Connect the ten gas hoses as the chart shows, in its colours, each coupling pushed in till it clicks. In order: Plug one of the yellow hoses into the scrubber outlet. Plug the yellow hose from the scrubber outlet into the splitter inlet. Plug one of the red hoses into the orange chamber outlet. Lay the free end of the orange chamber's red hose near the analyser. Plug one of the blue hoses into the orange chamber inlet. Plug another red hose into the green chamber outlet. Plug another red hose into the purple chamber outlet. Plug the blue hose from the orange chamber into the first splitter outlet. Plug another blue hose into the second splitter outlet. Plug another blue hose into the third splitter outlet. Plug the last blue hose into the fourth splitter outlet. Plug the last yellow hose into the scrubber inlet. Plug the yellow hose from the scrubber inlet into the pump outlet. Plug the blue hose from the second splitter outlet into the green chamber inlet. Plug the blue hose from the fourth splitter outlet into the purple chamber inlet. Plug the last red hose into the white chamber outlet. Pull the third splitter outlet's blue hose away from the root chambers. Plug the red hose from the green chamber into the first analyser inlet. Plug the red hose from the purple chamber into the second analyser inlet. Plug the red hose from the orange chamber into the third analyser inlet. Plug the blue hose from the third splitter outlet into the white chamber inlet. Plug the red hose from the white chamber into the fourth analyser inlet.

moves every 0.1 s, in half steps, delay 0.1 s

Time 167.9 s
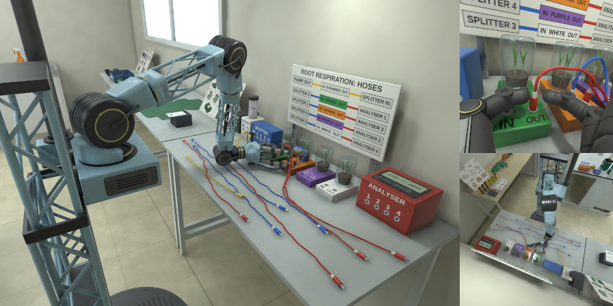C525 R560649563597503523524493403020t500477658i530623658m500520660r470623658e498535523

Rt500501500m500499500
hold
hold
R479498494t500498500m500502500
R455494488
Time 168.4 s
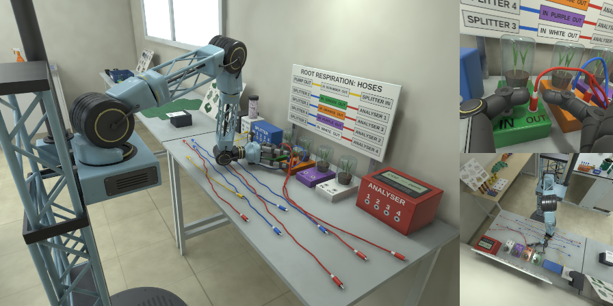C525 R559649563597503523524493403019t500478658i530624657m500520660r470624657e498534523

R429490484499500502500
R413490480499502508500
R402488475494502526500
R395484471489500543500
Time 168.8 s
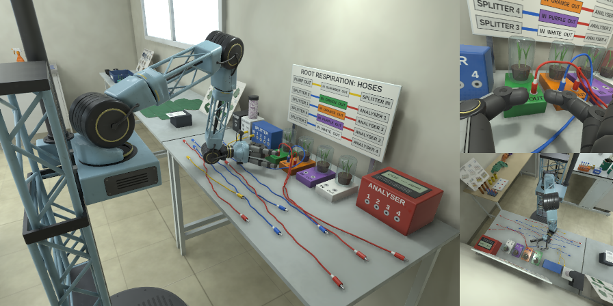C525 R542648559597511523524493403022t500476658i530624657m500522660r470624657e495527523

R392478469488500551500
R395476471487500553500
R417468477488502551500
R442456483489500547500
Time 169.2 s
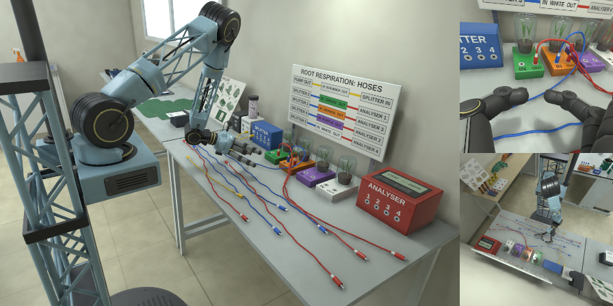C525 R520643553586546520526494404023t500476658i530624657m500522660r470624657e491503511

R457450489488500545500
R465446490488500545500
R473442493489500543500
R479440494489500543500
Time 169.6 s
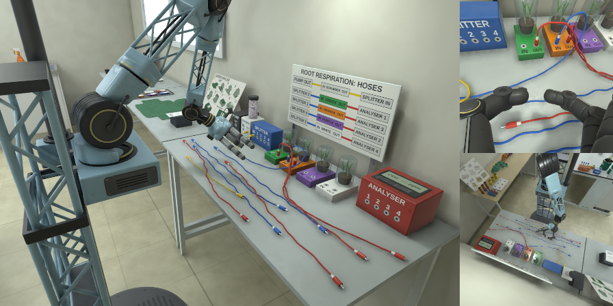C525 R512633550569571516527495404023t500476658i530624657m500522660r470624657e484480492

R482444497491498539500
R483452500493498534500
R489468500497500524500
hold
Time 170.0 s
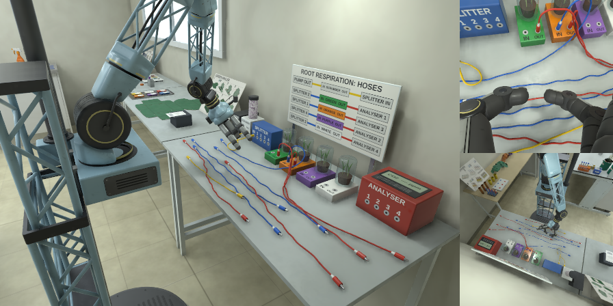C525 R508624549551585512529496404023t500476658i530624657m500522660r470624657e475467479

R501496503
hold
hold
hold
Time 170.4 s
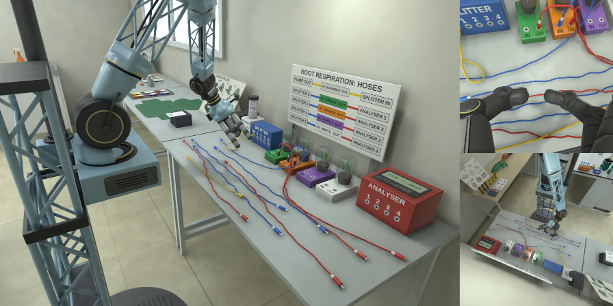C525 R508623550549586512529497404023t500476658i530624657m500522660r470624657e475467478

R497510503503512508500
R493522508507526514500
R490532509511540520500
R487538512515550526500
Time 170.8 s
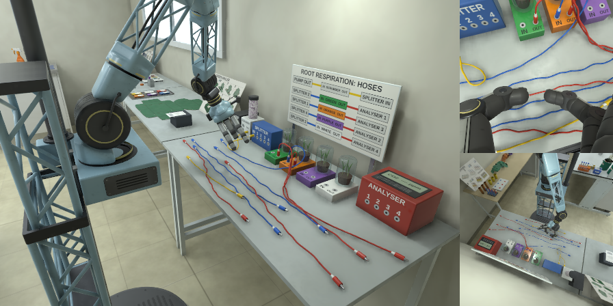C525 R507627551543590508512503401023t500476658i530624657m500522660r470624657e479470479

R485540511515554528500
R485540511515554528500
R487540512512554529500
R487538512510554528500
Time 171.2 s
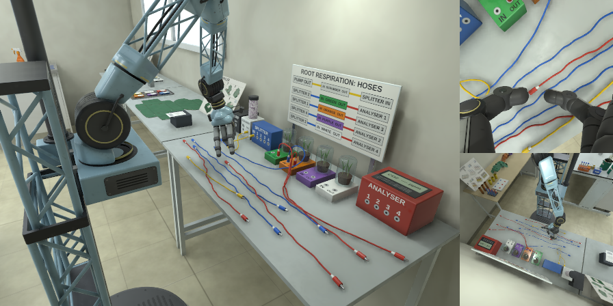C525 R503636553527596504470512405023t500476658i530624657m500522660r470624657e487477481

R487538510510556530500
R487538510510556530500
R488538508507554531500
R488536508505552530500
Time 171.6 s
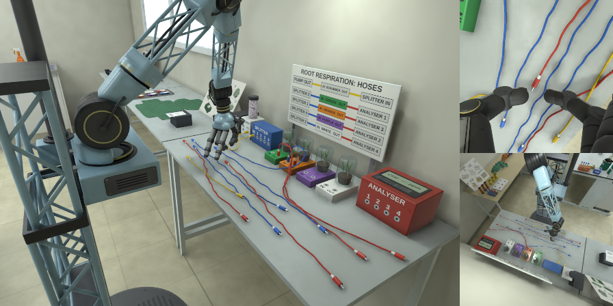C525 R500644555507600502432507427023t500476658i530624657m500522660r470624657e497486480

R490538509503550529500
R491540505503544525500
R495544502502526516500
R497544501
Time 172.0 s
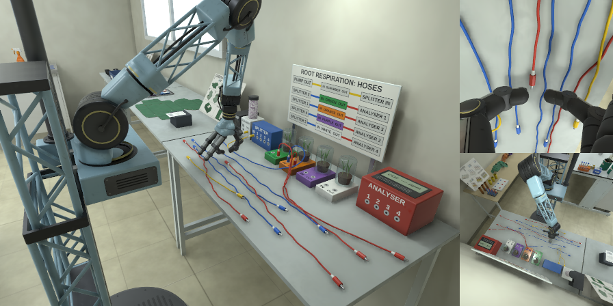C525 R497653557491600504413494451023t500476658i530624657m500522660r470624657e507496479

R499528502
hold
hold
hold
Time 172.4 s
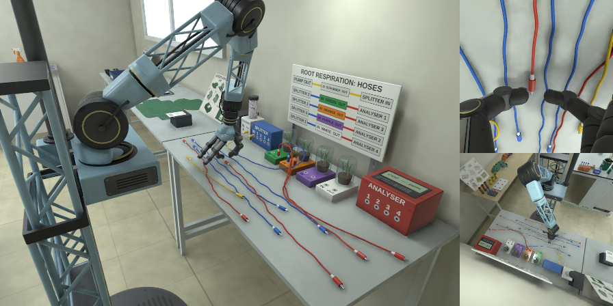C525 R497656557491599505413494451023t500476658i530624657m500522660r470624657e508498480

hold
R501504498
R504506495
R506508496
R508508497
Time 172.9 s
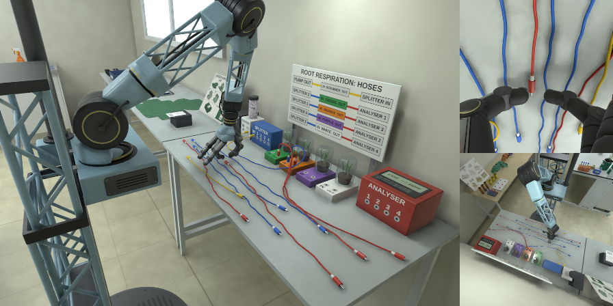C525 R498657556491599505413494451023t500476658i530624657m500522660r470624657e508499480

R506510496500502500500
R506510496
R506508496
R506508496
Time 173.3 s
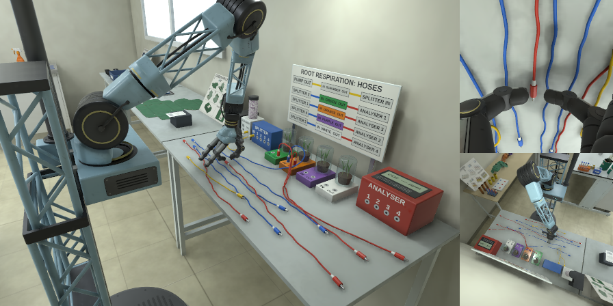C525 R499659556491599505413494451023t500476658i530624657m500522660r470624657e509500480

R506508496
R505508498
R505508498
R505510498
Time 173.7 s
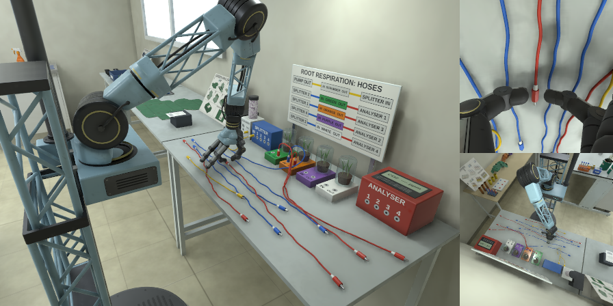C525 R500661555491599505413494451023t500476658i530624657m500522660r470624657e510502480

R503510499
R500510500
R500508500
R500508500
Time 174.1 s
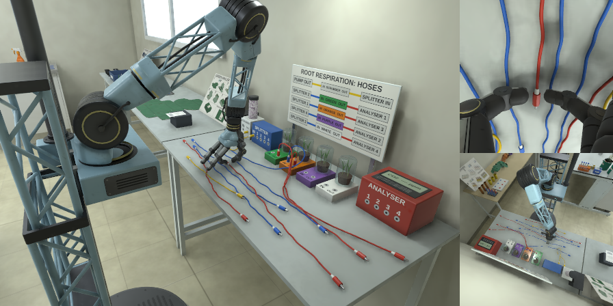C525 R501663555491599505413494451023t500476658i530624657m500522660r470624657e511503481

R500506500
R500506500
R500506500
R501506498
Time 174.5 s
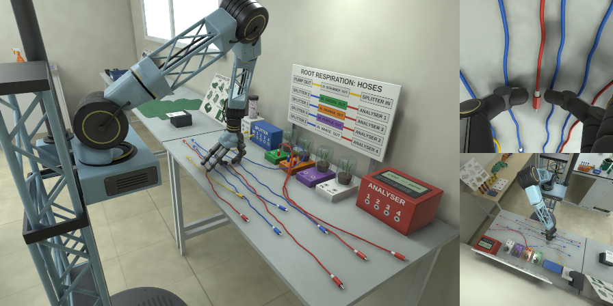C525 R501664555491599505413494452023t500476658i530624657m500522660r470624657e511504482

R500506500
R500506500
R500506500
R500500500
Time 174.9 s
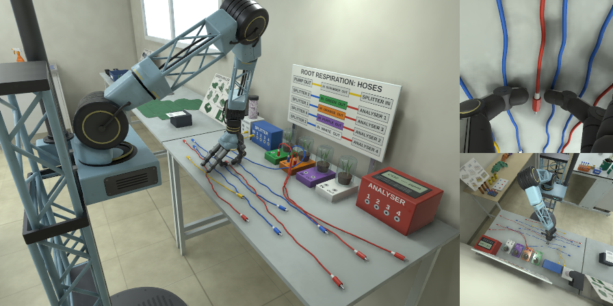C525 R501665555491599505413494451023t500476658i530624657m500522660r470624657e511505482

R500498500
hold
hold
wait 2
R504500502500502500500
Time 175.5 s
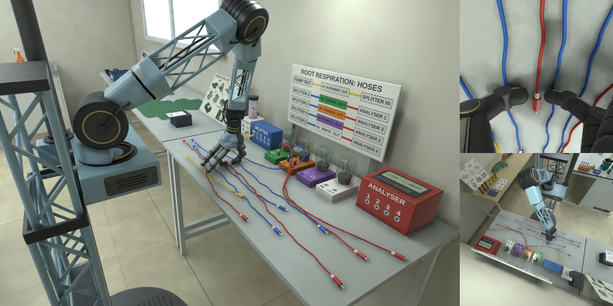C525 R501665555491599505413494451023t500476658i530624657m500522660r470624657e511504482

R507498505
R505498504503502499500
hold
R500500500500500500500
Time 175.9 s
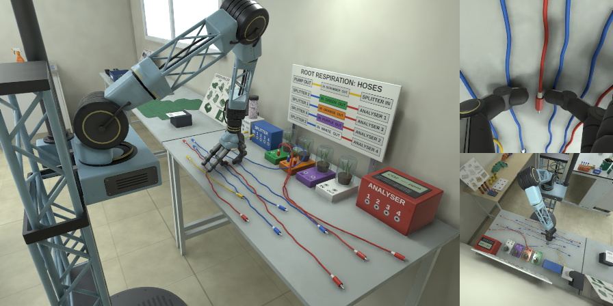C525 R502665556491599506412495453023t500476658i530624657m500522660r470624657e511504482

hold
hold
hold
R500502500
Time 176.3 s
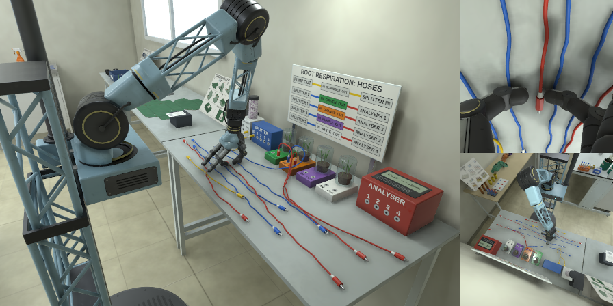C525 R502665556491599505412495453023t500476658i530624657m500522660r470624657e511504482

R500506500
R500506500
R500500500
hold
hold
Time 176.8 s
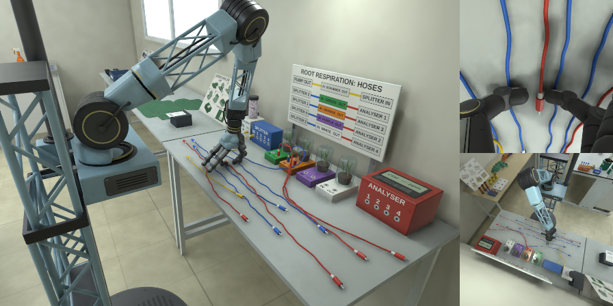C525 R502665556491599505412495453023t500476657i530624657m500522660r470624657e511505482

Rt500500501
Rm500499500
hold
R498500499
R498504499
R498506499
R500500500t500501500
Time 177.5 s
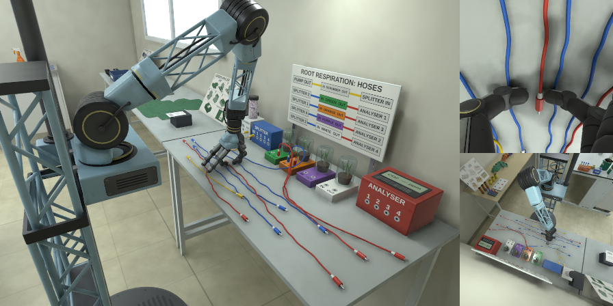C525 R502665556491599505412495452022t500476658i530624657m500521660r470624657e511505482

hold
R500500500
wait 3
R499500497m500501500
R500502496t500502500m500498500
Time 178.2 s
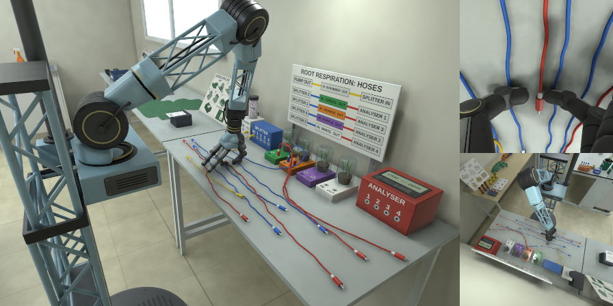C525 R502665556491599505412495452022t500477658i530624657m500521660r470624657e511504482

R500502496t500505500m500495500
hold
Rt500505500m500495500
Rt500504500m500495500
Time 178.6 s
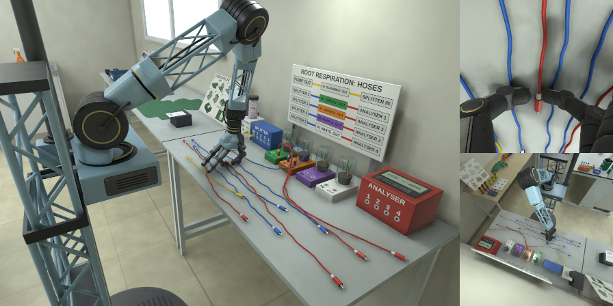C525 R502665555491599505412495452013t500481658i530624657m500517660r470624657e511504482

Rm500495500
Rt500504500m500495500
Rt500504499m500495500
Rt500504499m500495500
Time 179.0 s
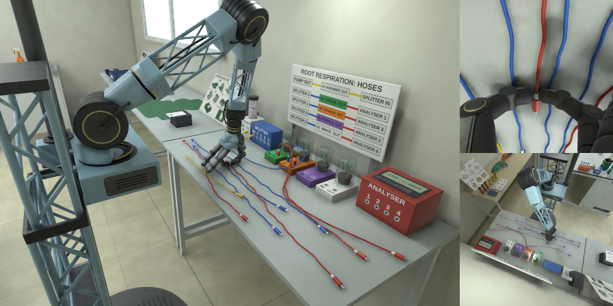C525 R501665555491599505412495452004t500484658i530624657m500512660r470624657e511504482

Rt500504499m500495500
Rt500500499m500499500
Rt500503498i500497502m500495497r500498502
Ri500496503m500494497r500497503
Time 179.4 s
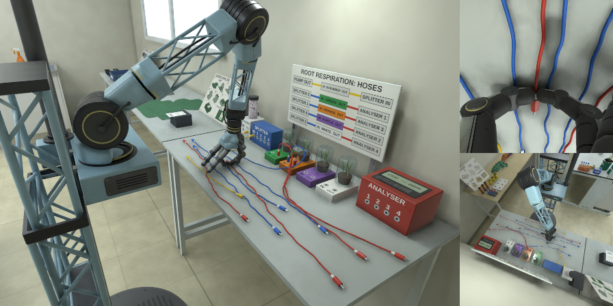C525 R501665555491599505412495452002t500486658i530624658m500510660r470624657e511504482

R502498501i500494505r500496503
R502492501i500495504r500495504
R500488500r500495504
R498482499i500497502r500497503
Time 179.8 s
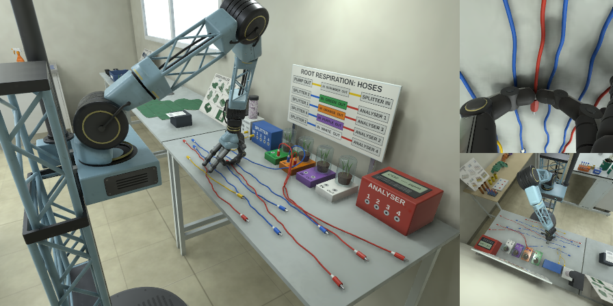C525 R502664555491599505412495453000t500486658i530617663m500509660r470619661e511504481

R500472500r500497503
R500464500
R500474500
hold
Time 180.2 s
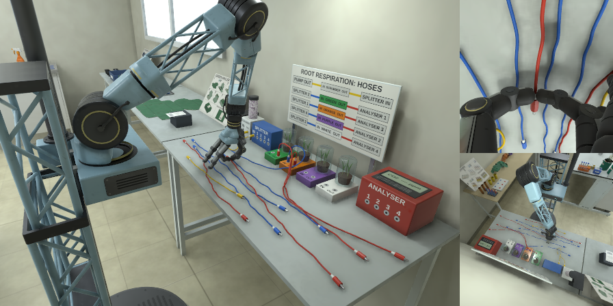C525 R502658555491599505412495453000t500486658i530616664m500509660r470616664e510500478

hold
hold
R505492487490488494500
R511486472478474485500
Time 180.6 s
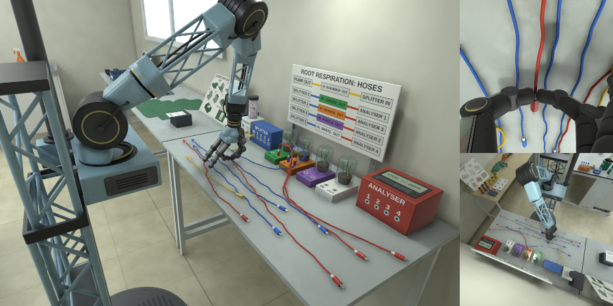C525 R502658554493600502414495450000t500486658i530616664m500509660r470616664e509499479

R516480461468464478500
R520476450463458474500
R524474447460454471500
R525474443458454470500
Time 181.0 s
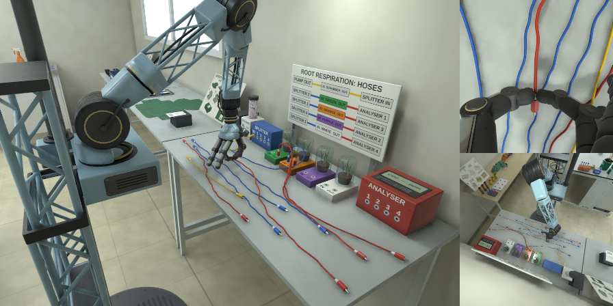C525 R507653544512597479431493428000t500486658i530616664m500509660r470616664e500494488

R524474441458454470500
R525472437460452471500
R527470433463452470500t500504498i500498502m500494497r500498501
R529470430463450470500
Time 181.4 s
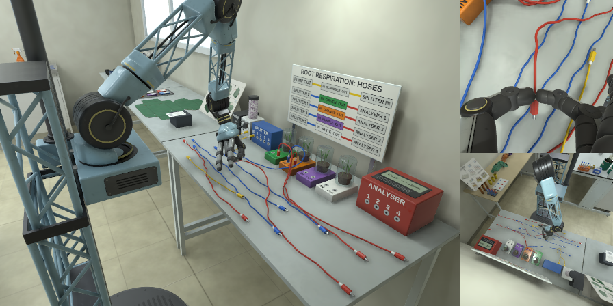C525 R513647530541584464457482411000t500486658i530615664m500509660r470615665e490489498

R531470424465450469500t500505498i500496503m500493496r500496502
R534468417469448470500t500506497i500496503m500492495r500497502
R536464411475450471500i500496503m500491495r500496503
R539462408480452470500t500507496i500496502m500490494
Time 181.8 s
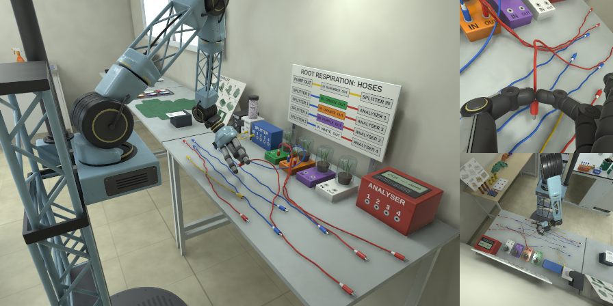C525 R521640513569565468487469406000t500486658i530611668m500509660r470611667e482485501

R547458416488458471500m500489493r500496502e502492486
R556454430497462471500i500497502m500488493r500496502e515494474
R567452447504466469500t500508496i500497502r500497502e526498467
R577452475513466468500i500496502m500487492r500497502
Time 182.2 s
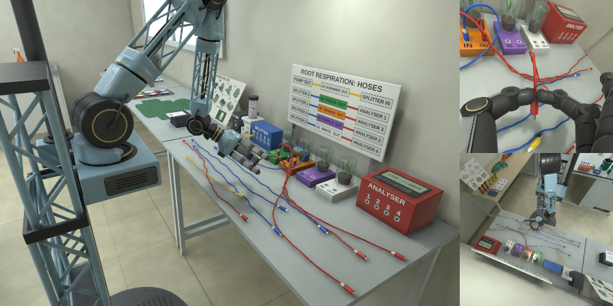C525 R533630499587548489507465406000t500486658i530607670m500508660r470607670e484483496

R585454498520466467500
R591464509526466467500t500509495i500497502m500485491r500496502
R594478514528468468500e562550486
R598494518532468470500t500510494i500496502m500484490r500496502e573570491
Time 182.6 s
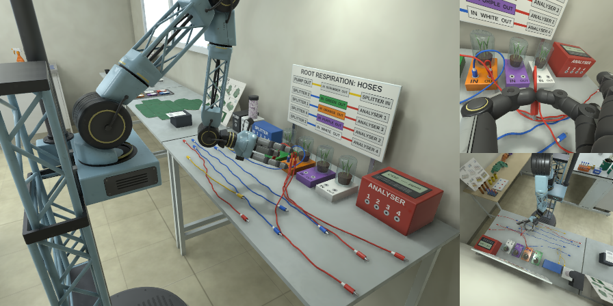C525 R552622501595527516522478405000t500487658i530604672m500508660r470603672e494488489

R599510521534466470500e590594487
R598526518532468474500t500511493i500496502m500482489r500496502
R585538519522478483500
R569544521513488490500t500512493i500496502m500481488r500496502
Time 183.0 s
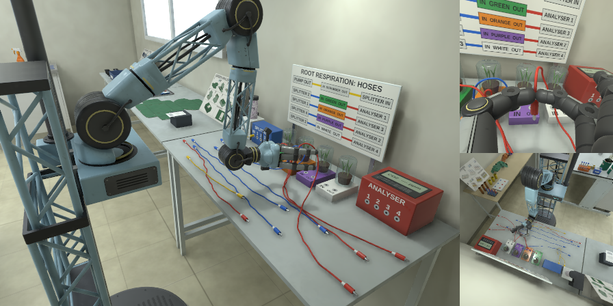C525 R572626506592506538539492408000t500487658i530599674m500508660r470599674e511507486

R556548523
R552552521501498498500i500497501r500497502
R551550523
R549544522e514542512
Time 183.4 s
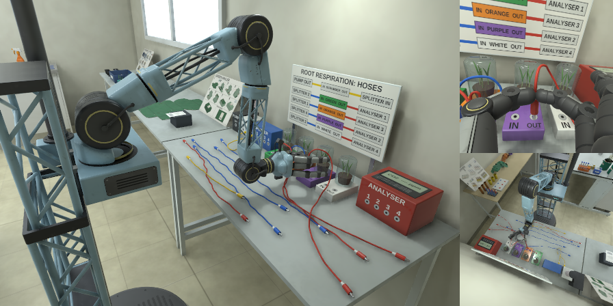C525 R583637511591503541541493409000t500487658i530595676m500508661r470596676e517519487

R546532519e509532510
R539520516
R520510508
hold
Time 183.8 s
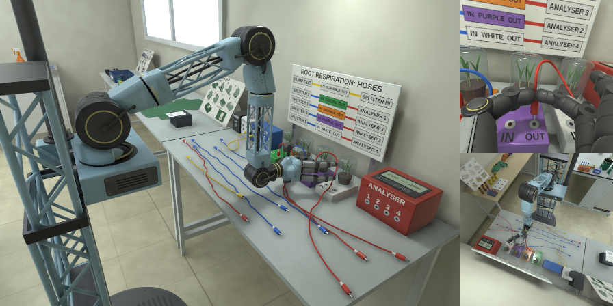C525 R591642514591503541541493409000t500487658i530595676m500508661r470595676e519524488

hold
hold
R500500500
R496504498
R495506496
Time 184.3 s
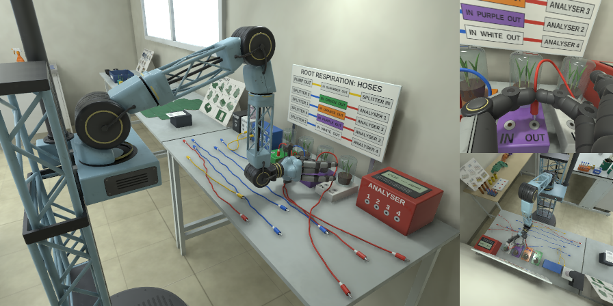C525 R591642514591503540541493409000t500487658i530595676m500508661r470595676e519524489

R495508496
R497510497
R501510498
R504510500
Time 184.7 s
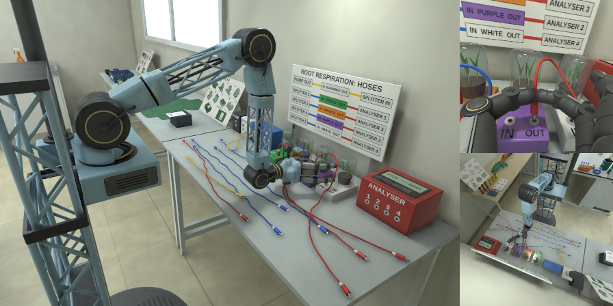C525 R590644514591503540541493409000t500487658i530595676m500508661r470595676e519526489

R506508500
R506508502
R506506502
R504506502
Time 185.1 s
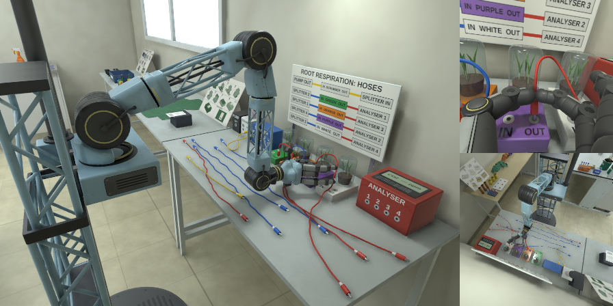C525 R591645514591503540541493409000t500487658i530595676m500508661r470596676e520528489

R504504502
R504504502
R504504500
R504504500
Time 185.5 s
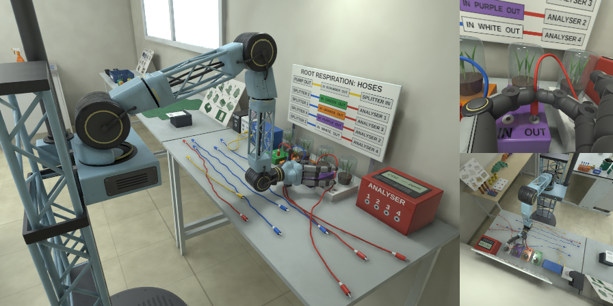C525 R592646514591503540540493409000t500487658i530595676m500508661r470596676e520529489

R504506502
R498500499
hold
hold
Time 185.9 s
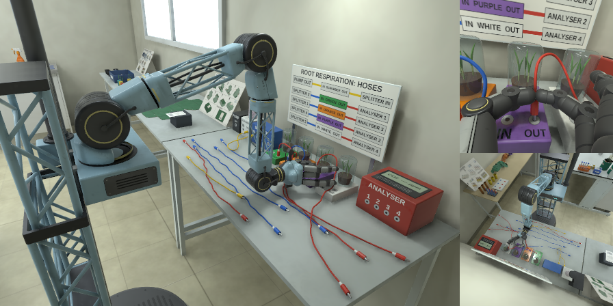C525 R592647514591503540540493409000t500487658i530595676m500508661r470596676e520529489

hold
hold
hold
hold
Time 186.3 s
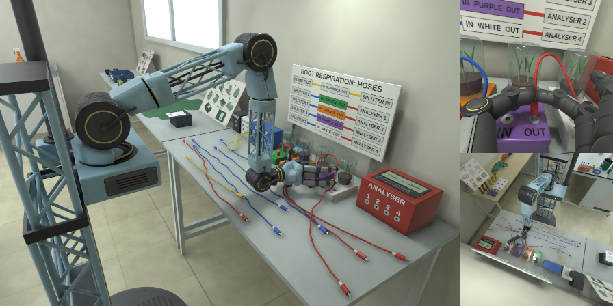C525 R592647514591503540541493409000t500487658i530595676m500508661r470596676e520529489

R497502497
R492502493
R491504490
R491506490
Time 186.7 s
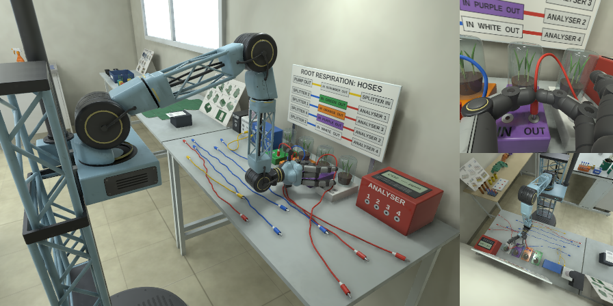C525 R591646513591503540541493409000t500487658i530595676m500508661r470595676e521529488

R490510492
R493512495499500502500
R495512496t500513492i500499501m500480487r500499500
hold
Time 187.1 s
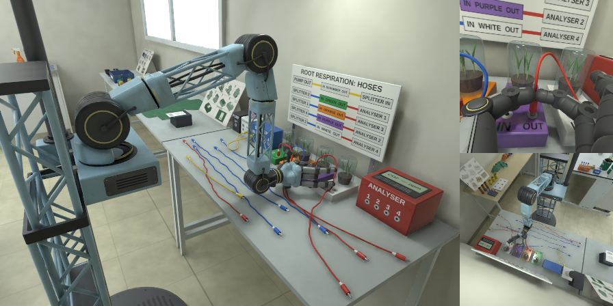C525 R591647513591503541541493409000t500487659i530595676m500508661r470595676e521530488

hold
hold
R493510495
R491514494
